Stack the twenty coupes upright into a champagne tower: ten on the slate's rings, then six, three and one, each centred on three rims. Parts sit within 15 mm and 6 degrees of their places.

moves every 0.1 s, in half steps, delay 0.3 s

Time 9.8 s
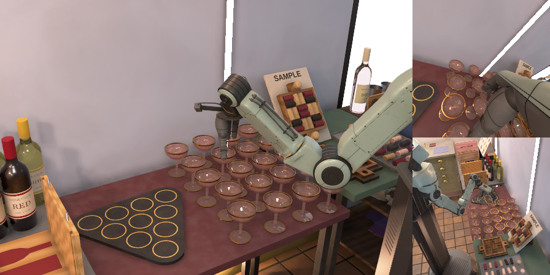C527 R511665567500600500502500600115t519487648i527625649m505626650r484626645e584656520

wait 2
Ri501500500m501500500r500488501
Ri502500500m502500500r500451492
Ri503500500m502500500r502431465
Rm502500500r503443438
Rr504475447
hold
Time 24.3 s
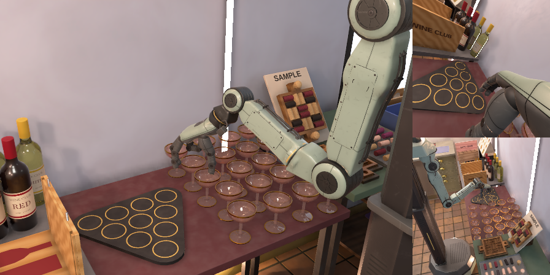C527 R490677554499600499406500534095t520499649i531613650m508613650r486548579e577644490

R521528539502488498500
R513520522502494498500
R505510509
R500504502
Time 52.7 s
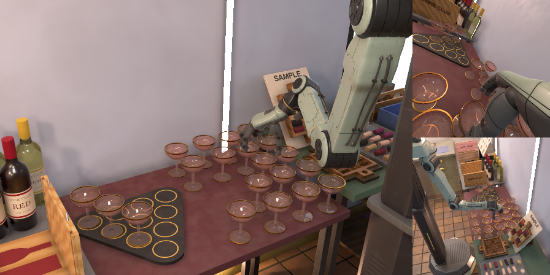C527 R548687602499600499403499524096t519499649i530613650m508613650r487548579e583640514

hold
hold
R500516500
R500530500t500502500i500498500m500499500
R500532500t500504501m500498500
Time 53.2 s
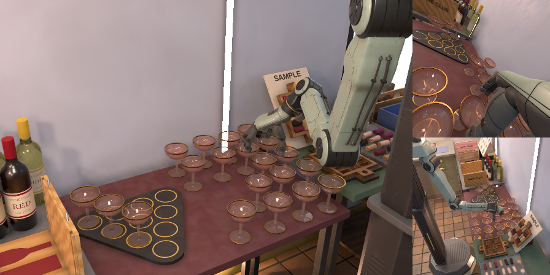C527 R550689603500600499403500525096t519499649i531613650m508613650r487548579e584639515

R500526500502502500500t500502500m500499500
R500518500t500504500i500496500m500496500
R500510500t500506500i500493500m500493500
Rt500509500m500490500
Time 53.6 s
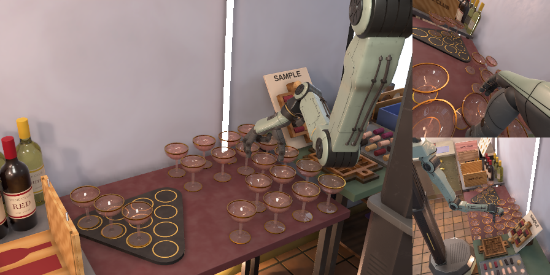C527 R550694603500600499403500525093t520501649i530612650m508612650r487548579e584639515

Rt500504500i500494500m500495500
Rt500499500i500499500m500500499
Rt500504500i500497500m500498499r500500499
Rt500511500i500496500m500496499r500500496
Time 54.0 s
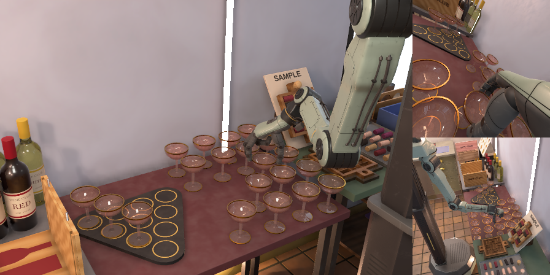C527 R550696603500600500403500526080t520507649i530606650m508606650r487548579e584640514

Rt500513500i500494500m500495500
Rm500495500r500500496
Rt501513500i499492500m500492500r500500497
R498496500r500500497
R498482500r500501497
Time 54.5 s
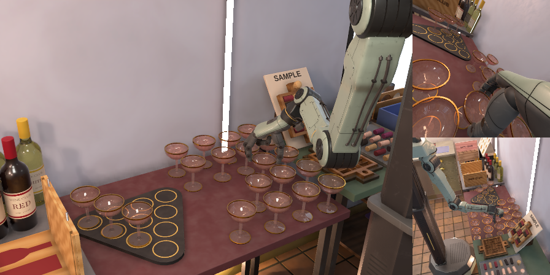C527 R550697603500600500403500526078t519508649i531605650m508605649r487548576e584640514

R494468497
R470464482r500501497
R442466465500502500500
R420474452r500501498
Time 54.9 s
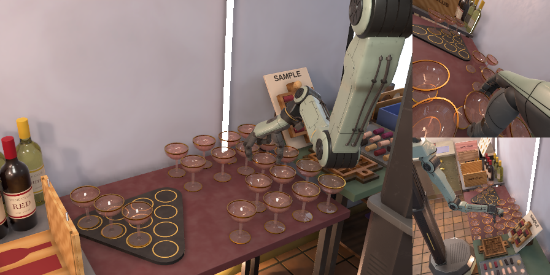C527 R549695603500600500403500526077t519508649i531604650m508604650r487549572e584640514

R408480448500504500500
R407488446r500502499
R407490446500504502500
R407492446500504502500
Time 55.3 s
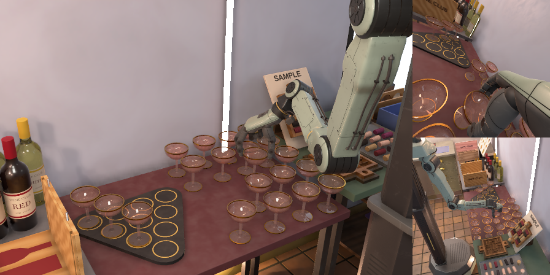C527 R538688596500600501404500527077t519508649i531604650m508604650r487550569e581641509

R407496444
R407496444500502502500
R405496444500504502500
R405496444500504502500
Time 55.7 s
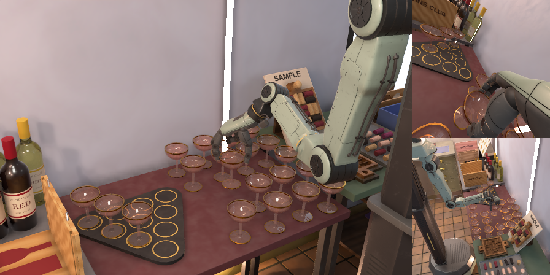C527 R517686584501600500405501530077t520508649i531604650m508604650r487552568e578643501

R405498444
R405498444500502502500
R407498446500504502500
R407498446500504502500
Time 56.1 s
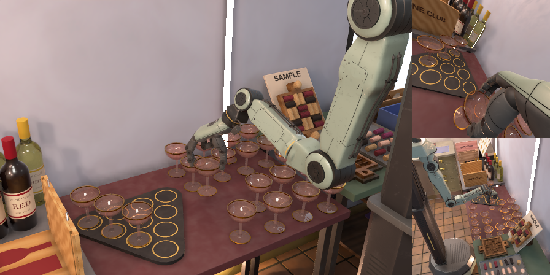C527 R496685571501600500405501532077t520508649i531604650m508604650r487552568e575643497

R405498446500504502500
R405500446
R409502446500502502500
R418504452500504502500
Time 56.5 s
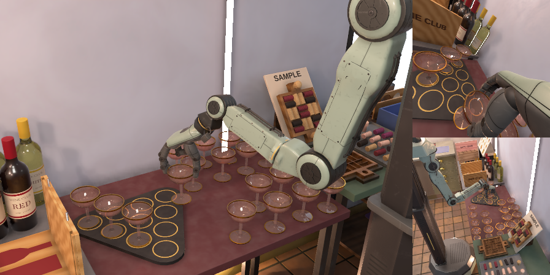C527 R475685559501600500406501535077t520508649i531604650m508604650r487552568e568642497

R431506460
R453508473500502502500
R474508486
R487504494
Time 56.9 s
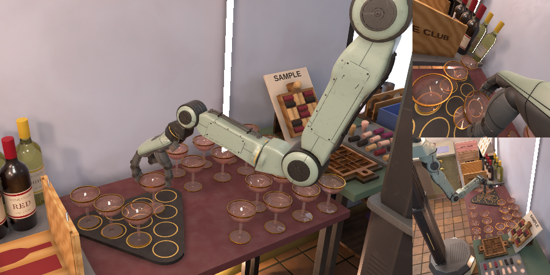C527 R455686547501600500407501537077t520508649i531604650m508604650r487552568e558640497

hold
hold
hold
hold
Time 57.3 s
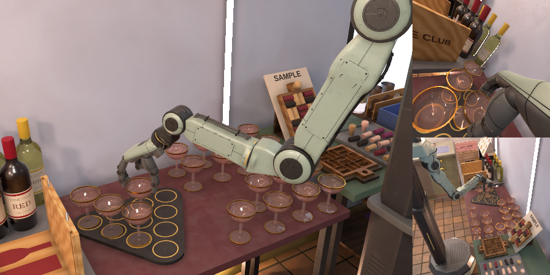C527 R448688543500600500408500538077t520508649i531604650m508604650r487552568e554639497

R500512500
R500524498
R501524496
R499516496500502500500
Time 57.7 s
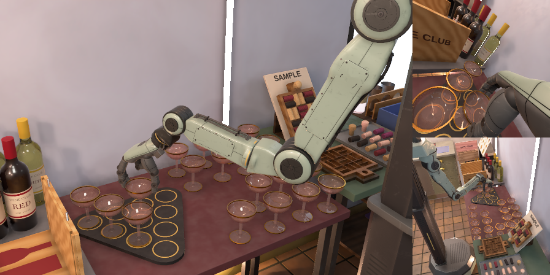C527 R447688543500600500408500538077t520508649i531604650m508604650r487552568e554639497

R499510496
R498506498500500500500t501510500i500494500m500495499
R500504500t500503500i500498500m500498500
Rt500499500i500501500m500501500
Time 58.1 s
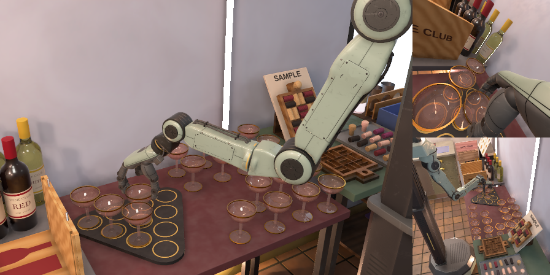C527 R447693542500600500408500539077t520508649i531604650m508604650r487552568e554639497

hold
Ri500501500m500501500
R500500500t500499500i500501500m500501500
Rt500498500i500503500m500503500
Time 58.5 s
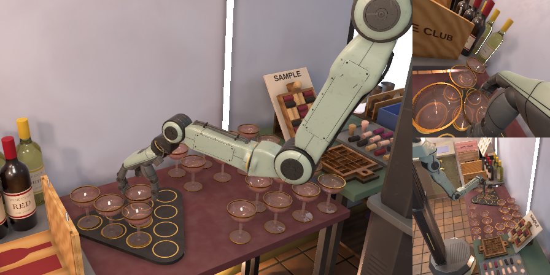C527 R447694542500600500408500539080t520506649i531605650m508605650r487552568e554639497

Rt500498500
Rm500503500r500499503
Rm500501500r500497507
R500496500r500497508
R500484500r500499506
R504472501t500499500i500502500m500502500r500500504
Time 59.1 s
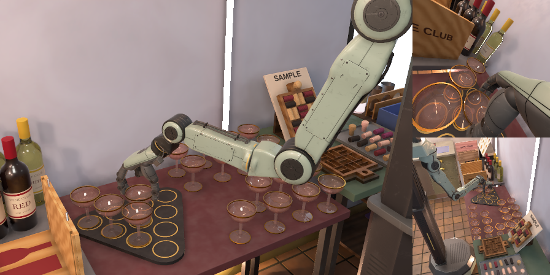C527 R447694542500600500408500539086t520504649i531608650m508608650r487551570e554639497

R525464506t500496500i500505500m500505500r500500503
R553464512t500496500
R578472521
R593484526
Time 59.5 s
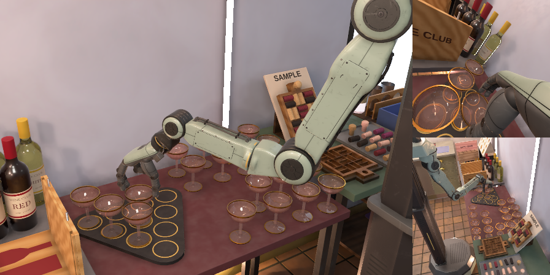C527 R448689542500600500408500539088t520503649i531609650m508610650r487549578e554639497

R599494527
R600500525
R600502525
R601502525
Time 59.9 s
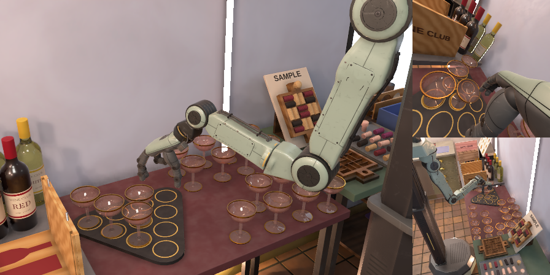C527 R466684547499600500408499539095t520499649i531613650m508613650r487549579e565642494

R601504527
R601504527
R601504527
R601504527
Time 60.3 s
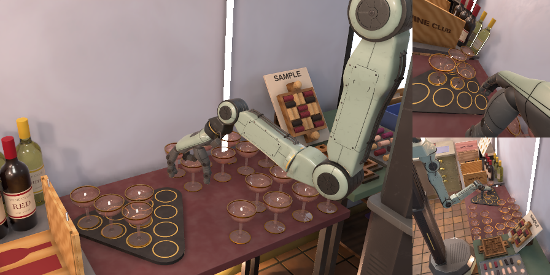C527 R488684552499600500408499539095t520499649i531613650m508613650r487549579e578644488

R601504527
R601502527
R599504527
R597508526
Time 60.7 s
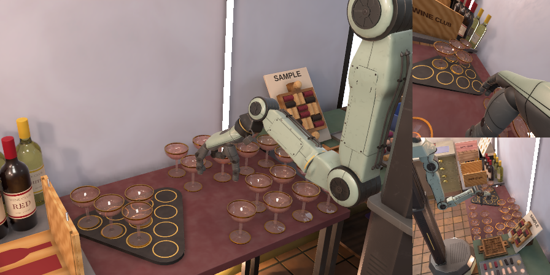C527 R510685558499600500408499539095t520499649i531613650m508613650r487549579e586645481

R586510523
R570514518
R549516513
R529516508
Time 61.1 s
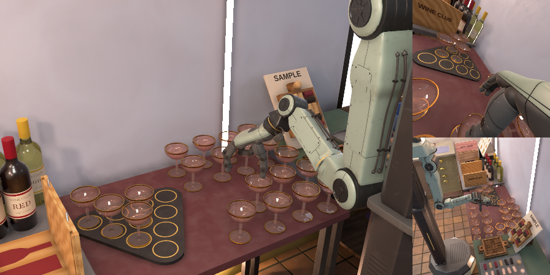C527 R532686564499600500408499539095t520499649i531613650m508613650r487549579e587645476

R512510504
hold
R500500500
hold
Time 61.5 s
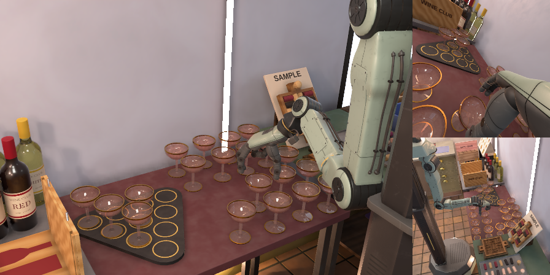C527 R541689566500600500408500539095t520499649i531613650m508613650r487549579e586645476

R500502500
R500514500
R500528500t500501500i500499500m500499500
R500532500t500504500i500497500m500498500
R500528500t500501500i500498500m500499500
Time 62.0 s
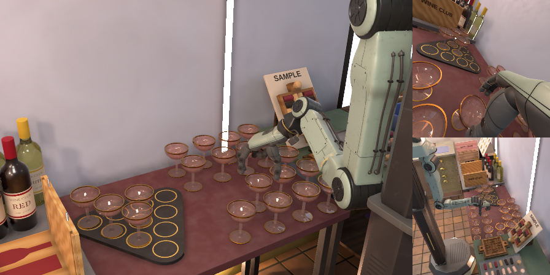C527 R541689567500600500408500539095t520499649i531613650m508613650r487549579e586645476

R500518500t500504500i500495500m500496500
R500508500t500506500i500494500m500493500
Rt500509500i500494500m500490500
Rt500505500i500494500m500495500
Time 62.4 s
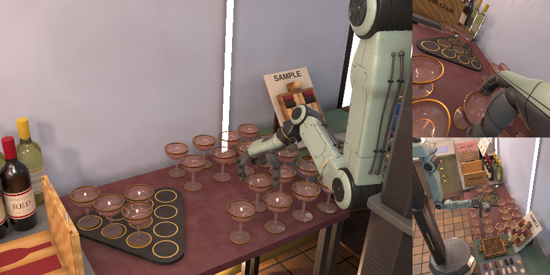C527 R541696567500600500408500539091t520501649i531610650m508612650r487549579e586645475

Rt499500500i500498500m499500500
R500500500t500505500i500497500m500498499
Rt500511500i499495500m500496499r500500496
Rt501515500i499493500m500494499
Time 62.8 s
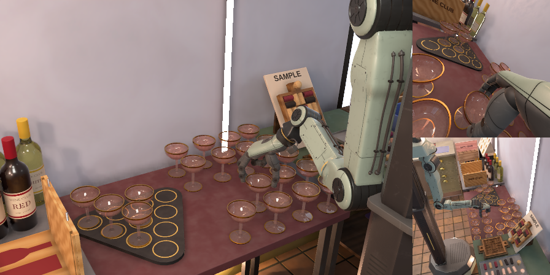C527 R541696567500600500408500539080t520506649i531605650m508605650r487549579e586645475

Rt501513500
Rt501514500i499492501m500493500r500500497
R500496500r500500497
R500486500r500500497
